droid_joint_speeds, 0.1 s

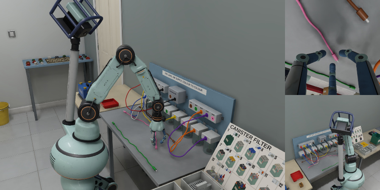R joints 24 20 126 9 27 60, 326 -158 42, -1 0 -100, -3 -100 0, 40, tips 0 -28 147, 25 14 146, -24 14 146. Torso joints 215. Base. Camera -397 -1257 871, 46 81 -37, 87 -49 0

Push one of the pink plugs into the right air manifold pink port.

[0.00, 0.03, 0.00, 0.01, -0.03, -0.01, 0.76, 0.000, 0.051, 0.005, -0.041, -0.022, 0.003, 0.043, -0.022, -0.001, 0.000, 0.000, 0.000, 0.00]
